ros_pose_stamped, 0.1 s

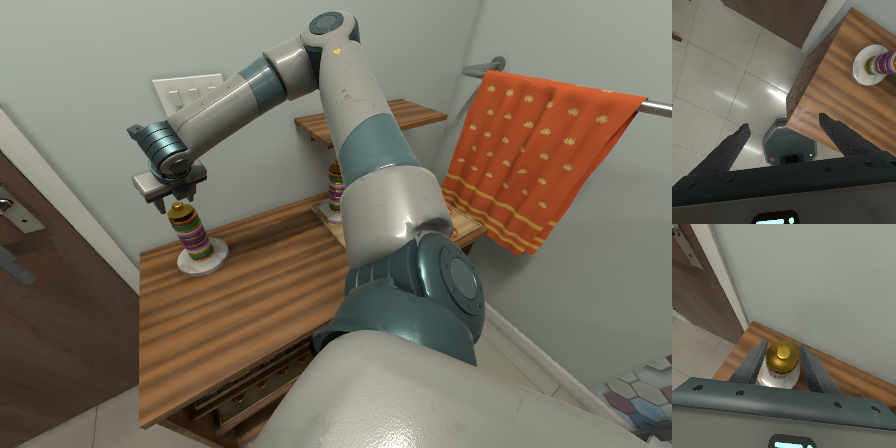R 684 -387 221, 62 -19 -77, -30 -96 0, 60. L 602 -27 306, 0 0 -100, 0 -100 0, 128. Base. Head -66 41. Camera 90 -79 603, 30 -69 -66, -92 -40 0
right_pose: {position: {x: 0.6842, y: -0.3874, z: 0.2206}, orientation: {x: 0.929, y: -0.141, z: 0.339, w: 0.050}}
right_gripper: {position: 0.0604}
left_pose: {position: {x: 0.6016, y: -0.0267, z: 0.3059}, orientation: {x: -1.000, y: 0.000, z: 0.001, w: 0.001}}
left_gripper: {position: 0.1280}
base: {forward: 0.0000, left: 0.0000, turn_left: 0.000}
head: {pan: -1.160, tilt: 0.718}

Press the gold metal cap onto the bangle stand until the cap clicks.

right_pose: {position: {x: 0.6735, y: -0.3838, z: 0.2571}, orientation: {x: 0.929, y: -0.140, z: 0.339, w: 0.050}}
left_pose: {position: {x: 0.6019, y: -0.0268, z: 0.3053}, orientation: {x: -1.000, y: 0.000, z: 0.001, w: 0.001}}
base: {forward: -0.0001, left: 0.0000, turn_left: 0.000}
